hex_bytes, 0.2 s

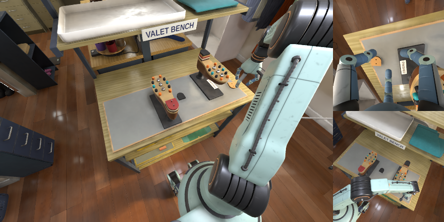R 444 511 532, 0 100 -1, -95 1 31, 61, tips 0 -39 147, 34 19 147, -33 19 147. Base. Camera 661, 0 84 54, 100 0 0

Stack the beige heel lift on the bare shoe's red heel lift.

6187C49C08067FC864901800800800800800800800800800800800800
